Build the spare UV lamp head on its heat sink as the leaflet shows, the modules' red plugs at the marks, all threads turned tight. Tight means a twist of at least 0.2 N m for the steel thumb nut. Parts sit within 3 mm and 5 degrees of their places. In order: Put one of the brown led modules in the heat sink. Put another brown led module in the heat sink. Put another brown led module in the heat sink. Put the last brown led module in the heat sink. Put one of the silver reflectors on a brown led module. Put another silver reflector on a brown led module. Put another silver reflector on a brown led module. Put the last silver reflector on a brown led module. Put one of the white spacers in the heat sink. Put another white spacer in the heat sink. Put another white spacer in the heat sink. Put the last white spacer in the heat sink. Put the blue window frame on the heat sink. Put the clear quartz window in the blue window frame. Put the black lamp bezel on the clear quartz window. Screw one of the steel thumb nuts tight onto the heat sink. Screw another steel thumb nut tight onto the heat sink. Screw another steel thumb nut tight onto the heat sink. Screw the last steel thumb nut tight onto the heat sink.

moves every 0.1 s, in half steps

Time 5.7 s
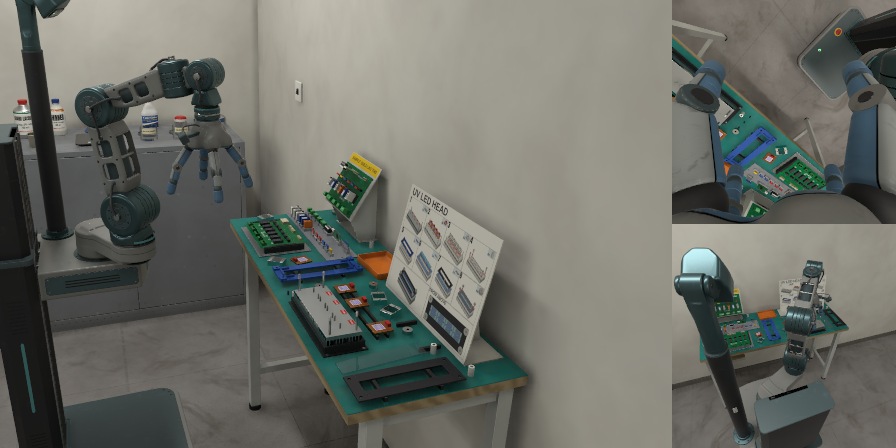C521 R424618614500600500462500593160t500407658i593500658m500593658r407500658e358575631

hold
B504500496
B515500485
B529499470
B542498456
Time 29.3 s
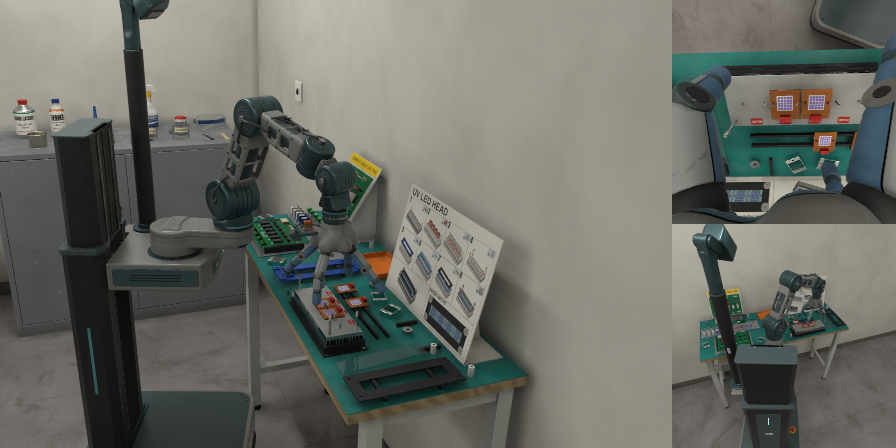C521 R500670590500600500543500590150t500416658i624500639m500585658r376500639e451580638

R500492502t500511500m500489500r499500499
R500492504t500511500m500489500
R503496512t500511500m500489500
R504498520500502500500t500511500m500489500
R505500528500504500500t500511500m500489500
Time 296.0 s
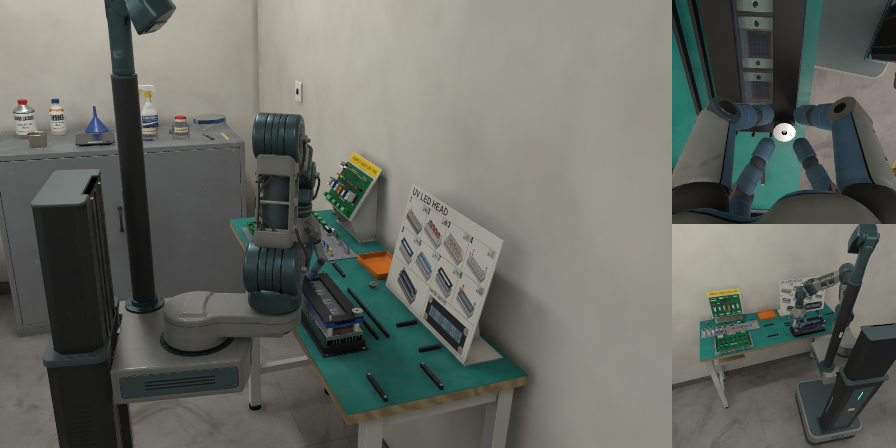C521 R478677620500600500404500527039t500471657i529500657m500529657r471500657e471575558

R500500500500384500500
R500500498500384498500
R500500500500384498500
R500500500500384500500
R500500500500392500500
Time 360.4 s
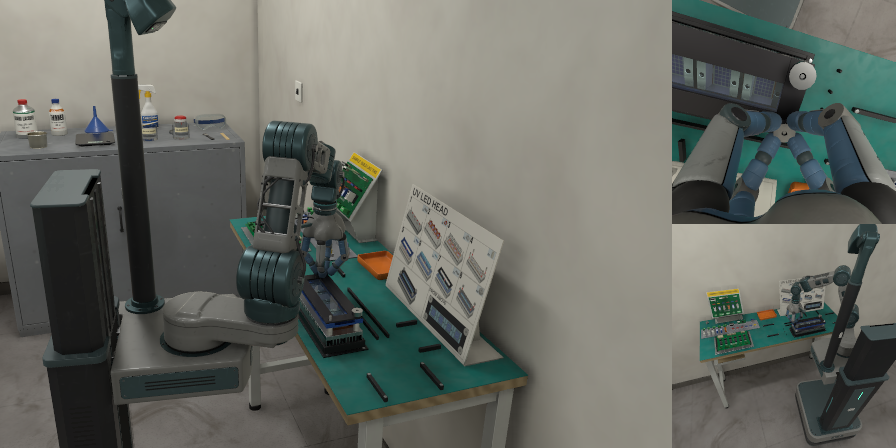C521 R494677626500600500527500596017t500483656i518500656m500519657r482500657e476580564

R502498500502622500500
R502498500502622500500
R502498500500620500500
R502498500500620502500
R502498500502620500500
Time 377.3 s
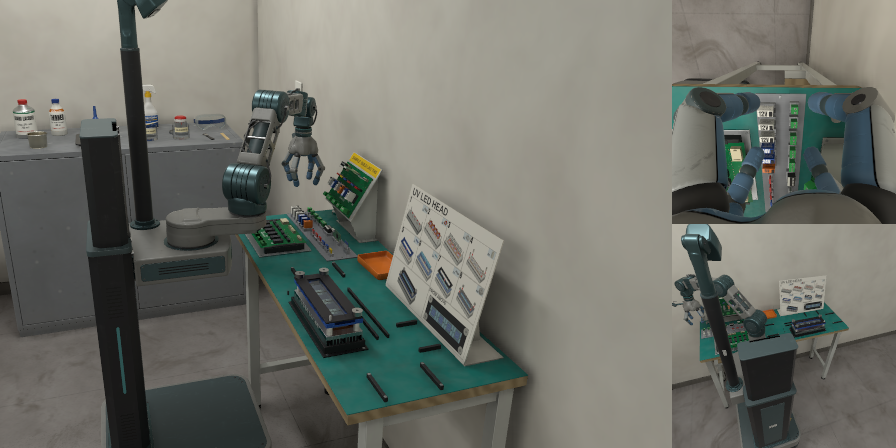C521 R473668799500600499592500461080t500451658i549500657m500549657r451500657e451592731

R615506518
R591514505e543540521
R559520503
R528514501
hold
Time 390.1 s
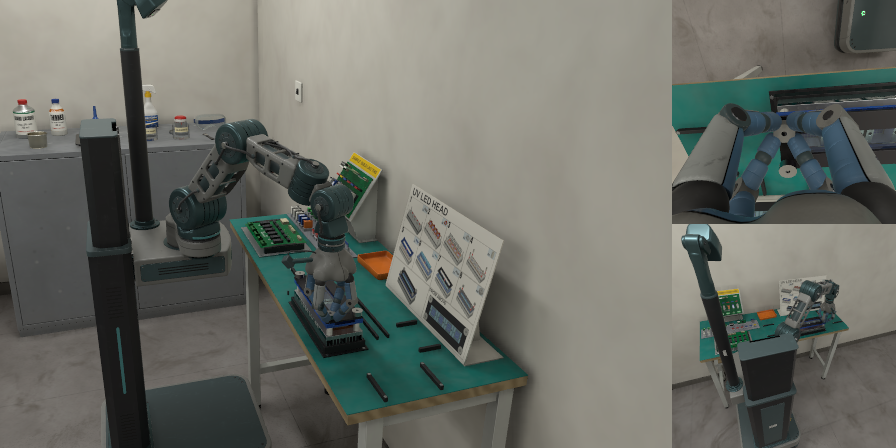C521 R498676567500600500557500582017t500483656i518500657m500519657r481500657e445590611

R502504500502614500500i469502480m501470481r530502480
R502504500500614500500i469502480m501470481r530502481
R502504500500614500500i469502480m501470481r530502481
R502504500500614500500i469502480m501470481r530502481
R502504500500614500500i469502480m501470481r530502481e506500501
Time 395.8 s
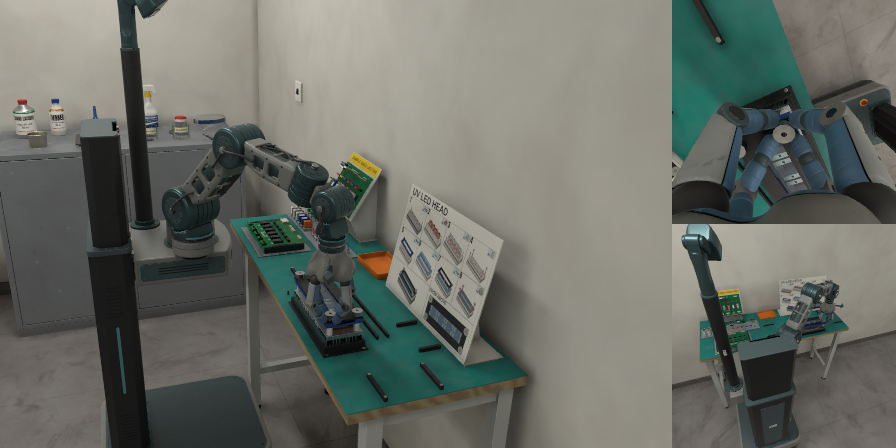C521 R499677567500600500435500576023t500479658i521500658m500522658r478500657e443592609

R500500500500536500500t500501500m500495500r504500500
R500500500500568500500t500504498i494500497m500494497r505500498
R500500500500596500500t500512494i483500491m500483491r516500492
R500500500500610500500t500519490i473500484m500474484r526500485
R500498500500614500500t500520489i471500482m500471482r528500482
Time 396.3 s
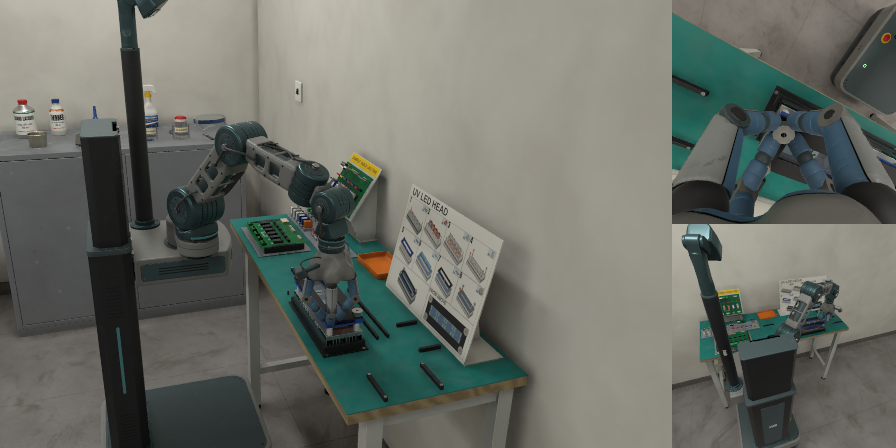C521 R498677567500600500504500600017t500482657i518500657m500519657r481500656e445591610

R502498500500614500500t500519489e504498503
R502498500500614500500
R502498500500614500500r527500483
R502498500500614500500t500518490
R502498500500614500500
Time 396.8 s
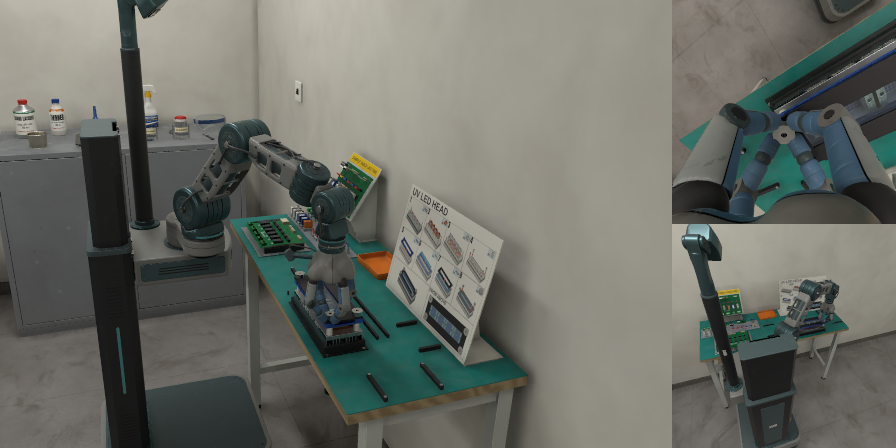C521 R498677567500600500588500547017t500482656i518500657m500519657r481500656e446590611

R500498500500614500500
R500496500500614500500
R500496498500614500500e502496504
R500496498500614500500
R500496498500614500500
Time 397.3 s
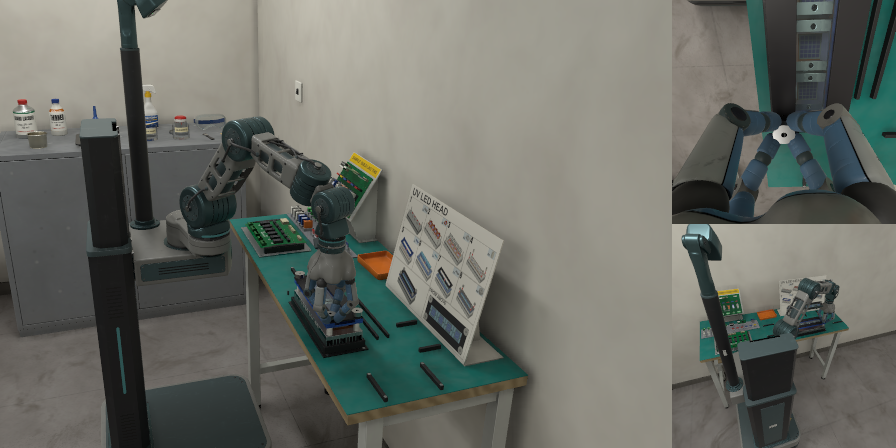C521 R499677567500600501585500447017t500482656i518500657m500519657r481500656e448588612

R500496498498614500500
R500496498498614500500
R500496498500614500500
R500496498500614500500
R500496498500614500500e505500505
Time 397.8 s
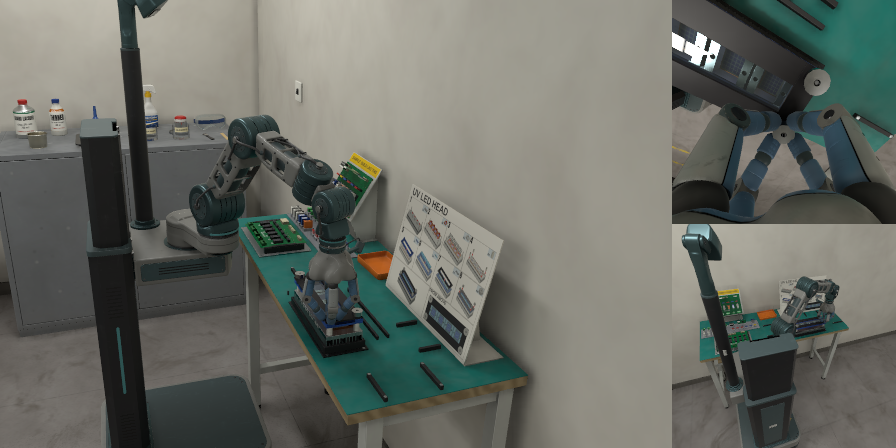C521 R499677567500600500498500400017t500482656i518500657m500519657r481500656e451588615

R500496498500614500500
R498496498500614500500
R498496500498614500500
R498496500498614500500
R498496500500608500500
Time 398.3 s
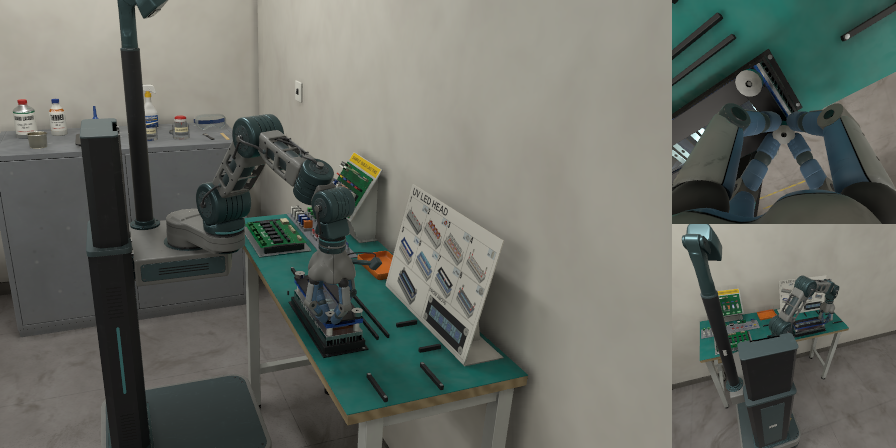C521 R499677567500600500413500451017t500482656i518500657m500518657r481500656e453588617

R498496500500568500500
R498496500500526500500
hold
Rt500516491i475500485m500474484r525500485
Rt500518490i472500483m500472482r527500483
R500496500500496500500t500509495i485500492m500485492r515500492
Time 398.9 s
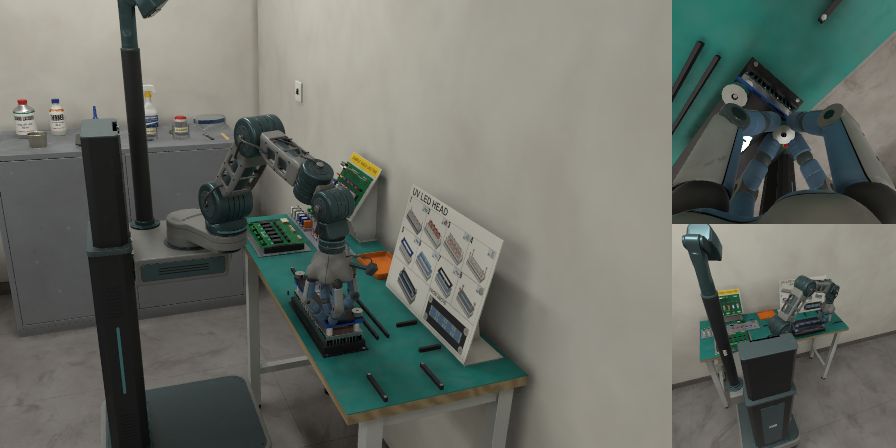C521 R499677567500600500405500470017t500482656i518500657m500518657r481500656e454588618

R500496500500490500500t500501500i499500500m500500501r501500500
R500496500498464500500t500498500i502500500m500502500r498500500
R500498500498424500500t500496500i504500500m500504500r496500500
R500498500500396500500m500503499e486498488
R498500500500386500500
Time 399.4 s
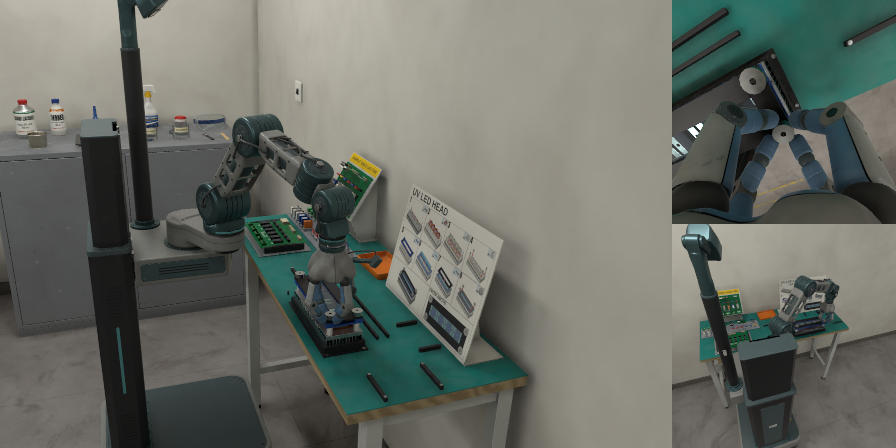C521 R499677567500600500430500429026t500478657i522500657m500523657r477500657e453588617

R498500500500384500500
R500500502500382502500i501500500r501500500
R500500502500382502500t500499500i502500500r501500500
R500500500500384500500m500501500r499500500
R500500500500384500500t500498500
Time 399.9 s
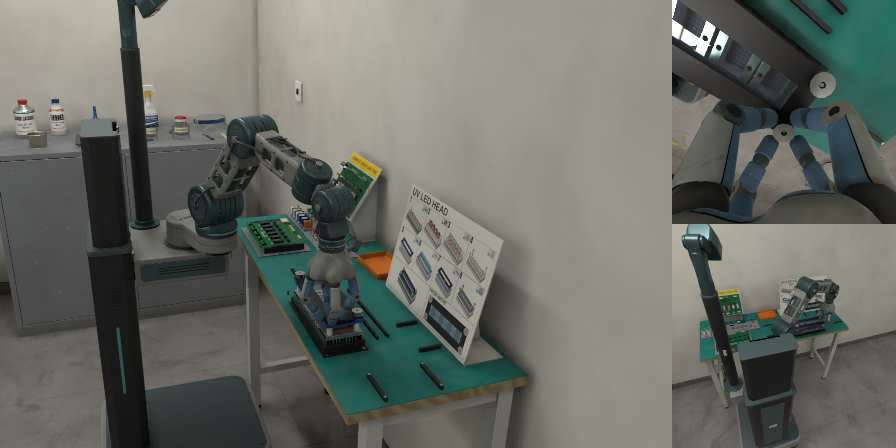C521 R499677567500600500529500404028t500477657i524500657m500523657r477500657e450588615

R500500500500384500500t500499501m500501501r498500501e488506487
R500500500500384500500
R500500500500384500500i501500500
R500500502500384500500
R500500500500384502500
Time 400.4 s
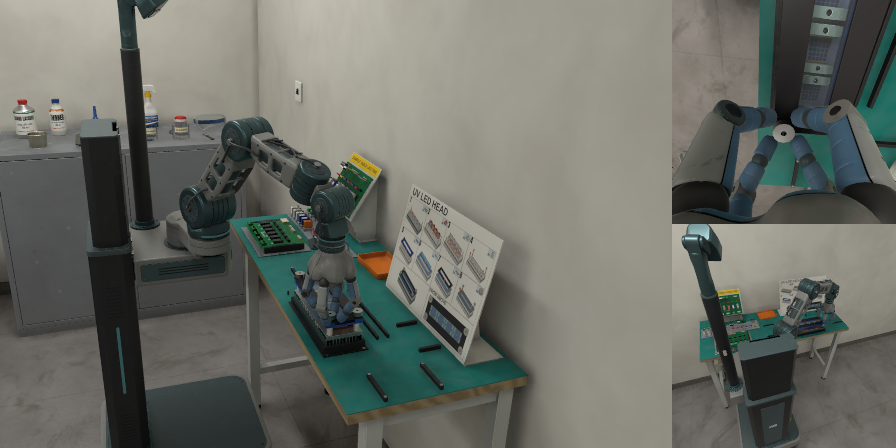C521 R499677567500600500598500478030t500475658i525500657m500525658r475500658e448589612

R500498500500384500500
R500500500500386500500
R500500500498384500500
R500500500498384500500e489506491
R500500502500384500500
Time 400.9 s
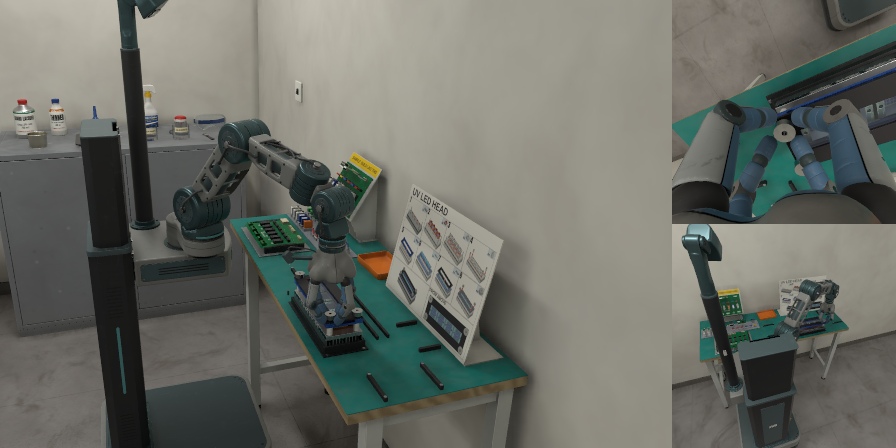C521 R499677567500600500566500575030t500475658i525500657m500525658r475500658e446590611

R498500500500384500500
R500500500500384500500
R500500500500384500500
R500500500500384500500
R500500500498384500500
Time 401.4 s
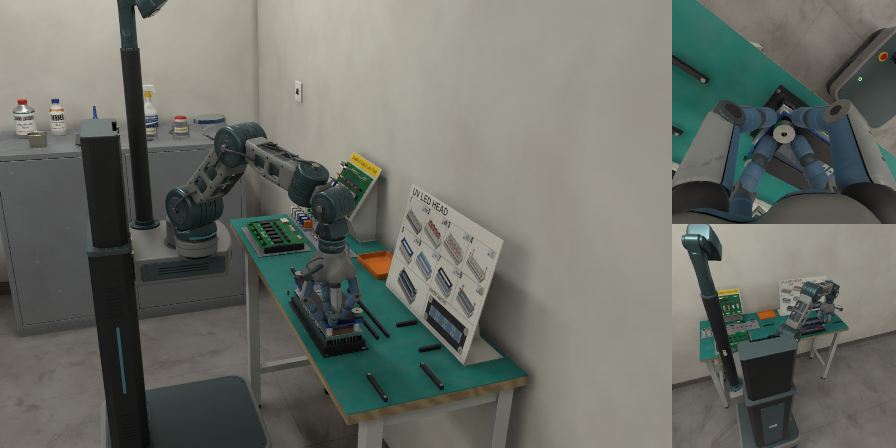C521 R499677566500600501467499594030t500475658i525500657m500525658r475500658e444591609

R500500500498410500500
R500500500500456500500m500501500
R500500500500488500500
hold
hold
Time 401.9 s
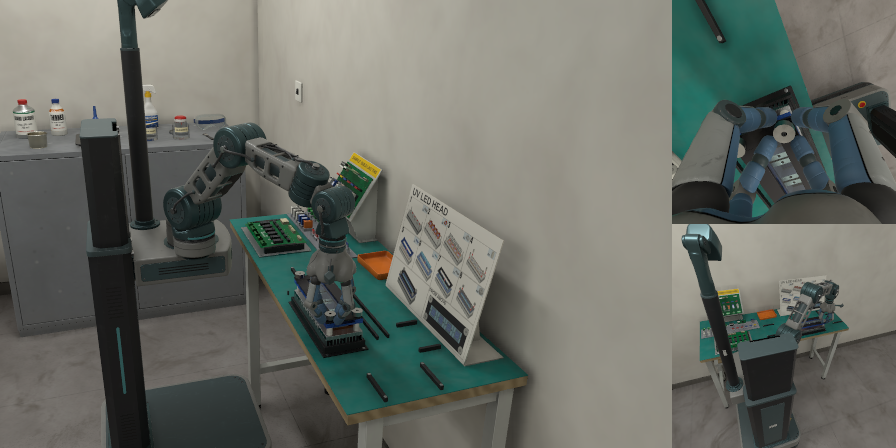C521 R499677567500600500432500573030t500475658i525500657m500525658r475500658e444592609

R500500500500502500500t500506500i496500501m500495500r505500500
R500500500500506500500
R500500500500520500500t500506500i495500500m500494500r506500500
R500500500500536500500t500501500i494500500m500499500r506500500e496502499
R500500500500568500500t500500499i494500499r500500499
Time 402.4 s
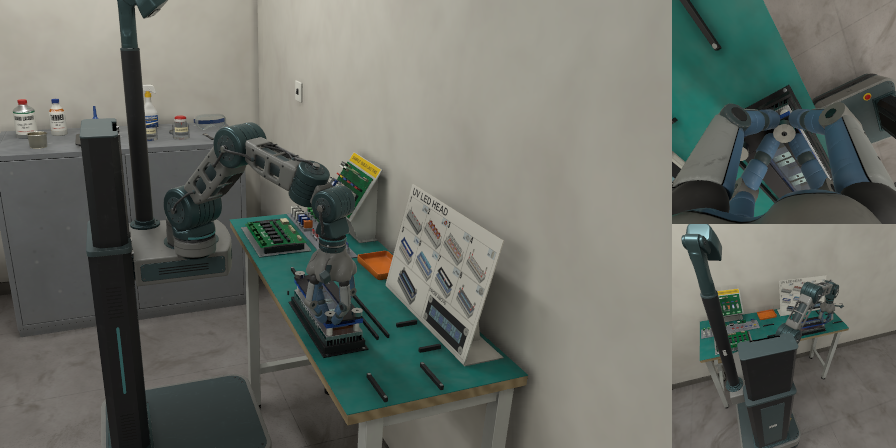C521 R499677567500600500443500582022t500480659i521500658m500521658r480500658e444592609

R500500500500596500500t500509495i488500494m500487494r511500494
R500500502500610500500t500517491i479500487m500476487r523500486
R500500502500614498500t500522488i470500480m500469480r532500480
R500498500500614498500t500520489m500470481r530500481
R502498500500614500500
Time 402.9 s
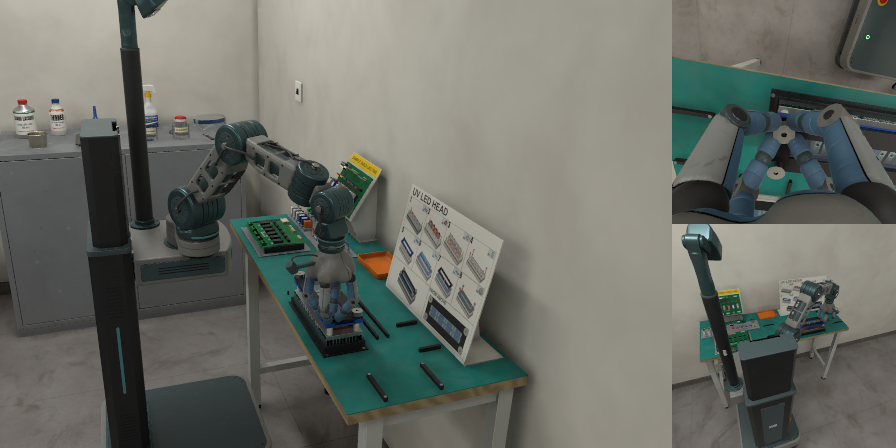C521 R498677566500600500535500594017t500483657i517500657m500519657r481500657e445590610

R502498500500614500500i472500482r530500482
R502498500500614500500e504498503
R502498500500614500500
R502498500500614500500
R502498500500614500500
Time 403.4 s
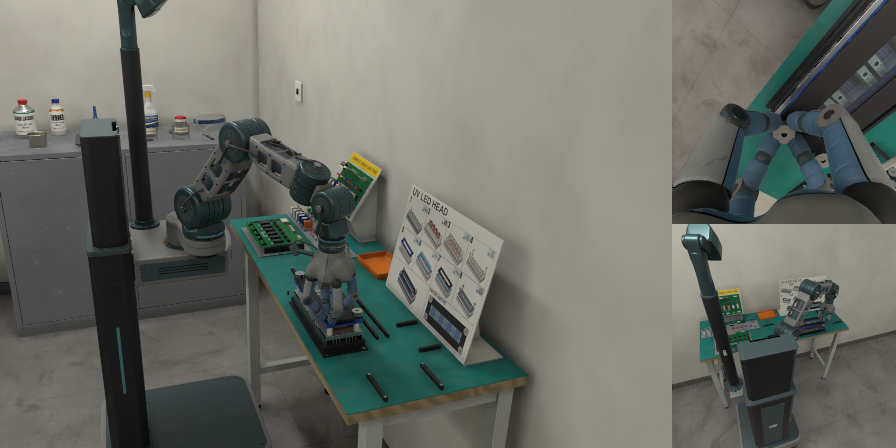C521 R498677567500600500598500517017t500483657i518500657m500519657r481500657e447589612

R502498498500614498500
R502498498500614498500
R502498498500614500500
R502498498500614500500
R500498498500614500500e504500503
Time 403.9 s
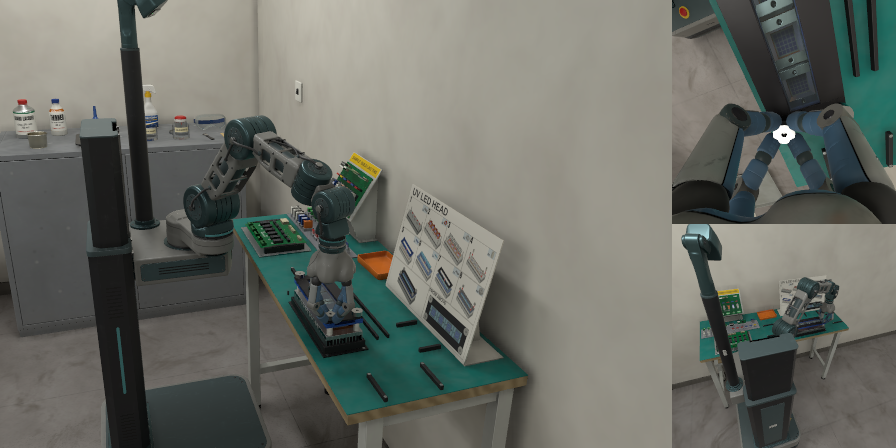C521 R499677567500600500565500424017t500483657i518500657m500519657r481500657e450588614

R500498498500614500500
R500498498500614500500
R500498498500614500500
R500498498498614498500
R498498498498614500500
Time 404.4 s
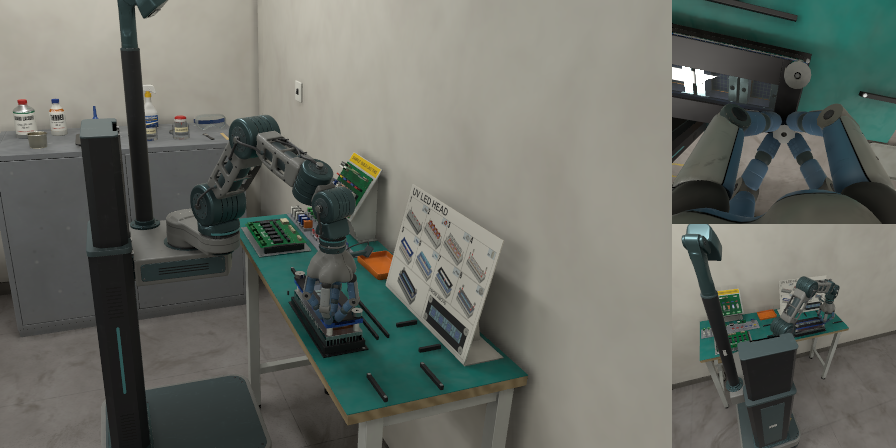C521 R499677567500600500467500405017t500483657i518500657m500519657r481500657e452588616

R500498498500614500500
R500498498500614500500
R498498500498608498500e503498506
R498498500498568498500
R498498500500526498500
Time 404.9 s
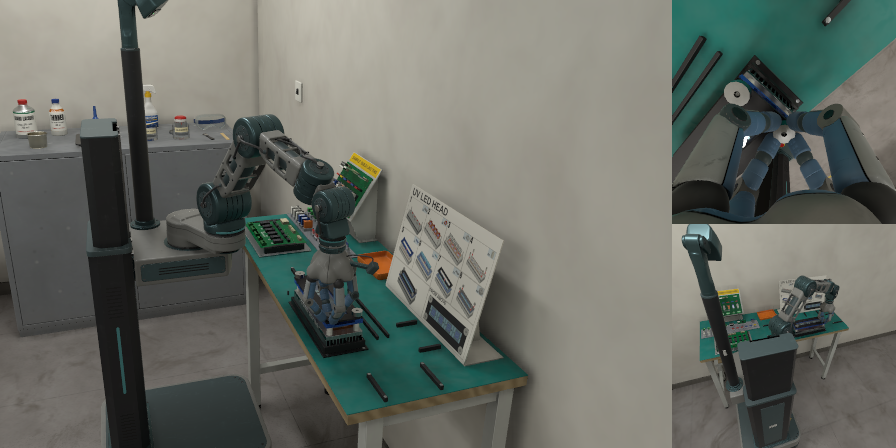C521 R499677567500600500405500468017t500482657i518500657m500519657r481500657e453588617

hold
hold
R500498500498494500500t500515492i478500487m501477487r523500487
R500498500498480500500t500505497i492500496m500492496r508500496
R498498500500442500500t500499500i501500500m500501500r499500500
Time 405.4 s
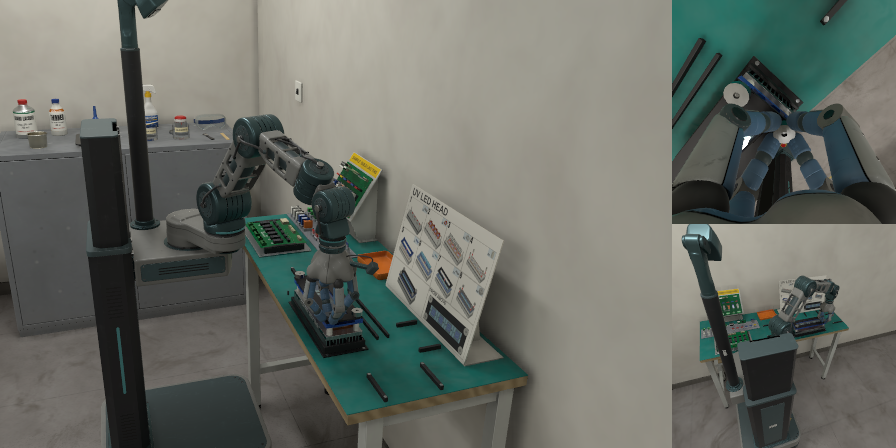C521 R499677567500600500407500464018t500482657i518500657m500519657r481500657e453588617

R498498500500406500500t500497500i503500500m500503500r497500500
R500498500500388500500t500496500i504500500m500504500r496500500
R500498500500384500500
R500500500500384500500
R500500500500384500500
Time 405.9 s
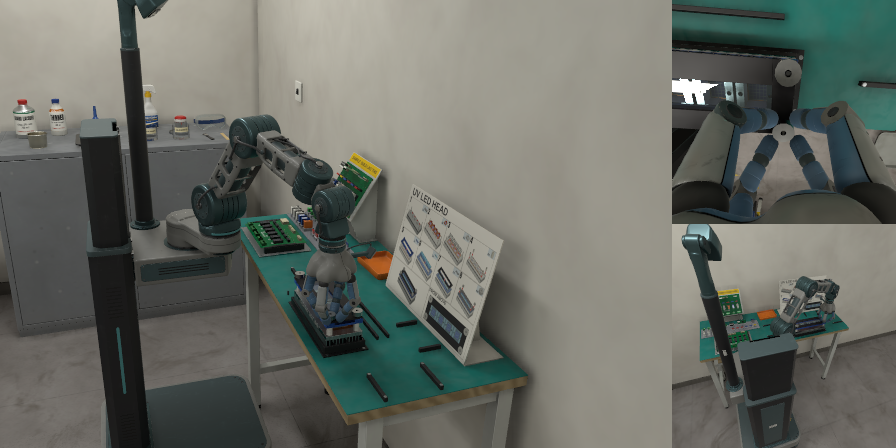C521 R499677566500600500476500403027t500477657i523500657m500524657r477500657e451588616

R500500502500384500500t500499500i501500500r499500500
R500500500500384500500t500498500i502500500e486502488
R500500500500384500500
R498500500500384500500m500501500
R500500502500384500500t500500501
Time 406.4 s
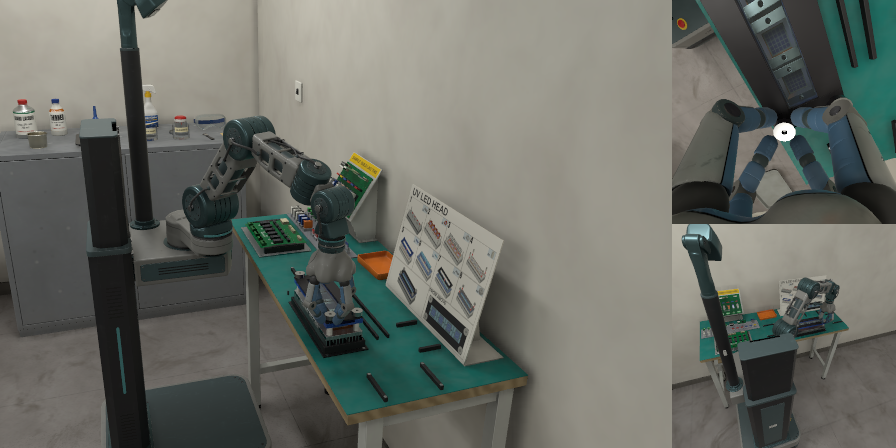C521 R498677566500600500573500432030t500475657i525500657m500524657r476500657e449588613

R500500500500384500500
R500500500500384500500
R500500500500384500500
R500500502498384500500
R500500500498384500500e489508491
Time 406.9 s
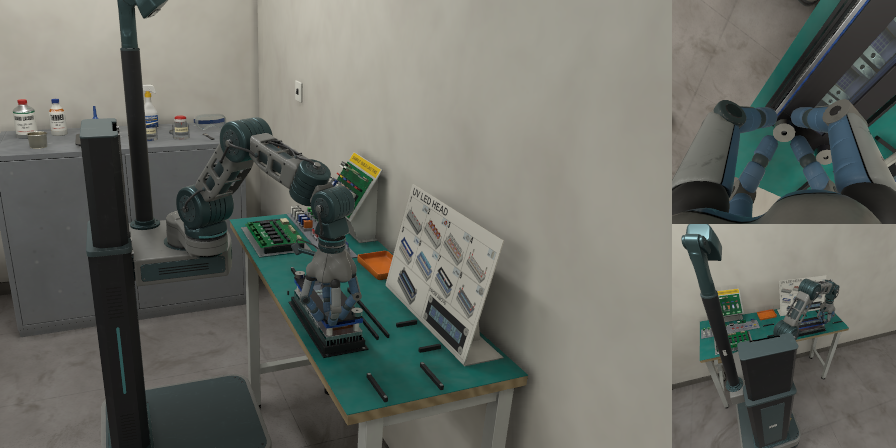C521 R499677567500600500595500530030t500476658i525500657m500525657r476500657e447589612

R500500500500384500500
R500500500500384500500
R500498500500384500500
R500498500498384500500
R500500500500384500500
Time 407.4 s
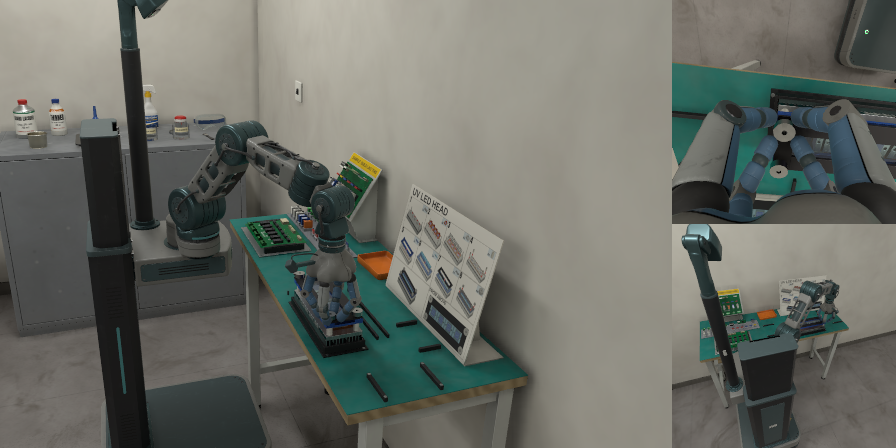C521 R499677566500600500520500598030t500476658i525500657m500525657r476500657e445591610

R500500500500384500500
R500500500500384500500
R500500500498392500500
R500500500498432500500
R500500502500474500500
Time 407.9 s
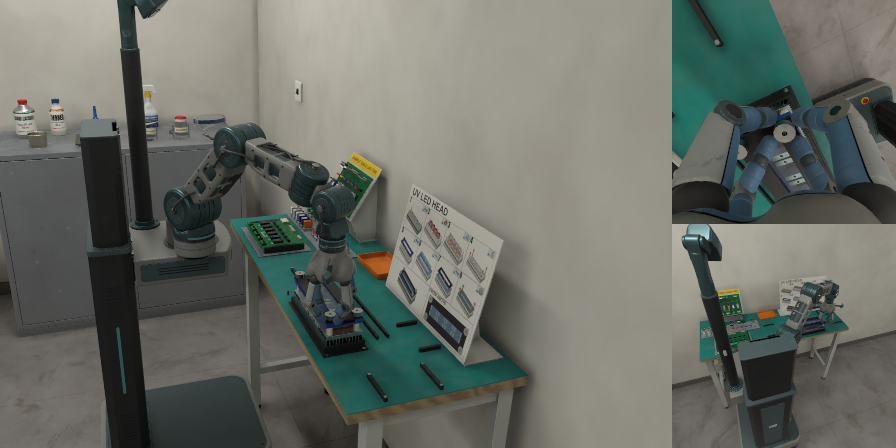C521 R499677567500600500434500575030t500476658i525500657m500525657r476500657e444592609

hold
hold
hold
R500500500500502500500t500506500i496500500m500495500r505500500
R500500500500506500500
R500500500500518500500t500506499i495500500m500495500
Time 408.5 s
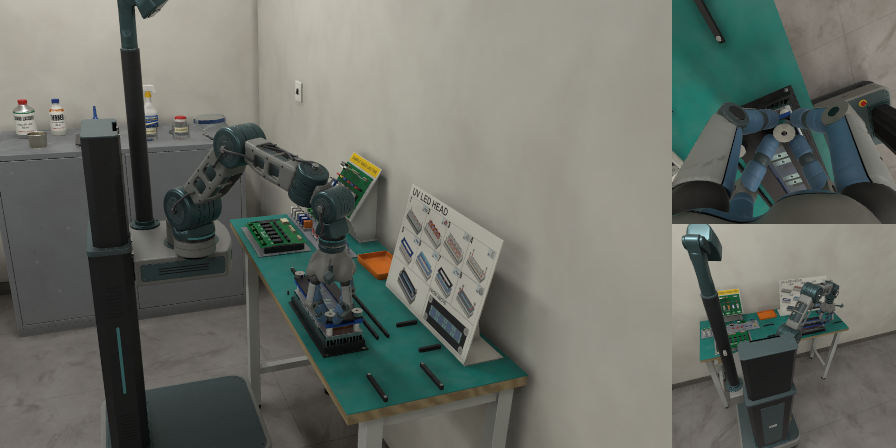C521 R499677567500600500433500575023t500480658i522500657m500522657r479500657e444592609

R500498500500536500500t500501499i495500500m500495500r505500500e496502499
R500500500500568500500i498500500m500499500r505500500
R500500500500596500500t500502499m500498499r501500499
R500500500500610500500t500510496i488500494m500487493r513500493
R500500500500614500500t500517491i476500486m500476486r523500486
